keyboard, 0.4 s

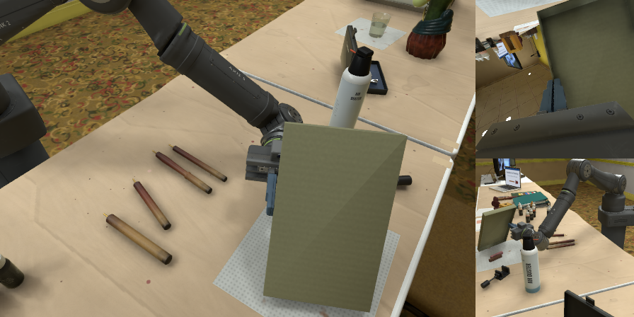R 62 408 294, -15 -9 -98, 99 0 -15, 2. Camera 1302, 1 72 70, 100 -1 0

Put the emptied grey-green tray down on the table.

> f2 s3 k3 x2
